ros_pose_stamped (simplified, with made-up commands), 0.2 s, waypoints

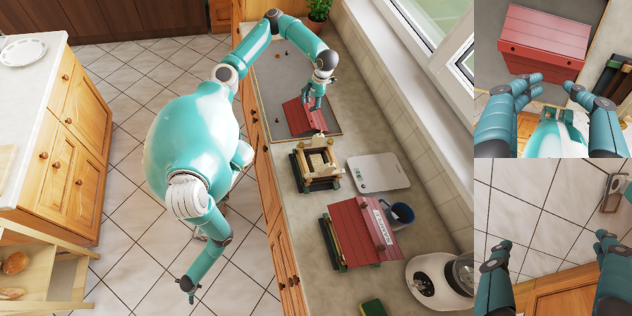R 5 -435 414, 0 1 -100, 0 100 1, 126, tips 0 -75 146, 12 74 147, -12 74 147. L 400 302 1043, -3 3 -100, 48 -88 -5, 31, tips 0 24 145, 12 -24 147, -12 -24 146. Base. Camera 232 -480 1866, -9 49 -86, 98 18 0
right_pose: {position: {x: 0.0050, y: -0.4355, z: 0.4137}, orientation: {x: 0.002, y: 1.000, z: 0.003, w: 0.000}}
right_gripper: {position: 0.1261}
right_thumb: {thumb_x: 0.0000, thumb_y: -0.0749, thumb_z: 0.1456}
right_index: {index_x: 0.0115, index_y: 0.0737, index_z: 0.1467}
right_middle: {middle_x: -0.0115, middle_y: 0.0737, middle_z: 0.1467}
left_pose: {position: {x: 0.3998, y: 0.3024, z: 1.0429}, orientation: {x: -0.968, y: -0.248, z: 0.011, w: 0.020}}
left_gripper: {position: 0.0312}
left_thumb: {thumb_x: 0.0000, thumb_y: 0.0245, thumb_z: 0.1455}
left_index: {index_x: 0.0115, index_y: -0.0240, index_z: 0.1468}
left_middle: {middle_x: -0.0115, middle_y: -0.0236, middle_z: 0.1464}
base: {forward: 0.0000, left: 0.0000, turn_left: 0.000}

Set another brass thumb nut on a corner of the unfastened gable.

right_pose: {position: {x: 0.0025, y: -0.4355, z: 0.4138}, orientation: {x: 0.002, y: 1.000, z: 0.002, w: 0.003}}
right_index: {index_x: 0.0115, index_y: 0.0736, index_z: 0.1468}
right_middle: {middle_x: -0.0115, middle_y: 0.0736, middle_z: 0.1468}
left_pose: {position: {x: 0.3946, y: 0.3026, z: 1.0449}, orientation: {x: -0.968, y: -0.248, z: 0.008, w: 0.020}}
left_index: {index_x: 0.0115, index_y: -0.0239, index_z: 0.1468}
left_middle: {middle_x: -0.0115, middle_y: -0.0242, middle_z: 0.1466}
base: {forward: -0.0020, left: 0.0000, turn_left: 0.000}
